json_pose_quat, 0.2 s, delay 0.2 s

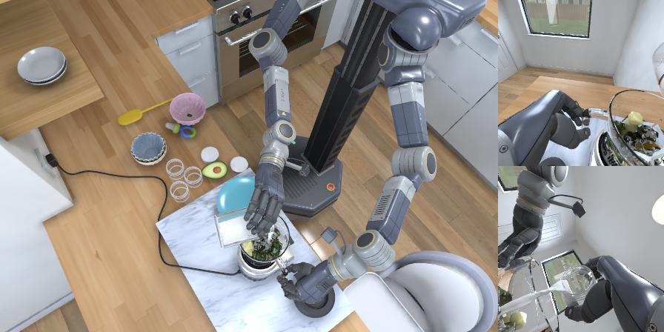R 660 360 437, 84 32 -44, 13 67 73, 68, tips 18 6 125, 21 88 125, 3 89 126, -13 88 122, -28 85 109. L 649 490 317, 28 -54 -79, -89 -46 0, 10, tips 15 -30 124, 22 -56 126, 4 -53 124, -12 -49 122, -28 -51 109. Camera 821 534 1210, -27 -35 -90, -83 56 3
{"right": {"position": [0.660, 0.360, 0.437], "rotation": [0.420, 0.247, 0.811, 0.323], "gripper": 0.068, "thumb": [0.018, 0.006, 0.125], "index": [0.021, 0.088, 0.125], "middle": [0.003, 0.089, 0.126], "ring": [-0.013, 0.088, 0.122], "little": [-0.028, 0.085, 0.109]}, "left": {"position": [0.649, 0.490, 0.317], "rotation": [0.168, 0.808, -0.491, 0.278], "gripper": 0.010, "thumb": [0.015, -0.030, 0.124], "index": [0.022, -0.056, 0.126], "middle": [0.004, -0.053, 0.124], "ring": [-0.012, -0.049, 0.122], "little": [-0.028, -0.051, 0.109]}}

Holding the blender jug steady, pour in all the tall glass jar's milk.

{"right": {"position": [0.655, 0.363, 0.441], "rotation": [0.464, 0.199, 0.808, 0.303], "gripper": 0.053, "thumb": [0.016, 0.041, 0.119], "index": [0.021, 0.070, 0.124], "middle": [0.005, 0.080, 0.124], "ring": [-0.013, 0.084, 0.122]}, "left": {"rotation": [0.168, 0.808, -0.492, 0.278], "gripper": 0.000, "thumb": [0.016, -0.038, 0.122], "index": [0.021, -0.047, 0.123], "little": [-0.027, -0.051, 0.109]}}
